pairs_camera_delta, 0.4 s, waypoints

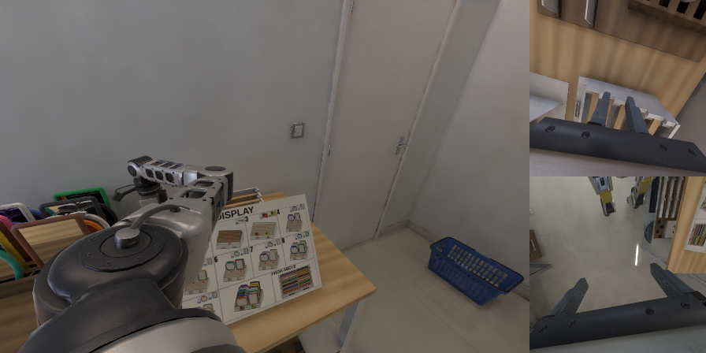R 295 152 49, 0 91 42, -57 -35 74, 110. L -383 160 641, 0 91 42, -41 -38 83, 28. Base. Head 55 25. Camera 563, 0 -91 -42

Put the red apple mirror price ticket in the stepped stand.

R: position x=+0 y=+0 z=+0 | L: position x=-41 y=+46 z=-51 rotation rx=+0.0 ry=+0.8 rz=+0.4 | base forward=+0 left=+0 turn_left=+0.0
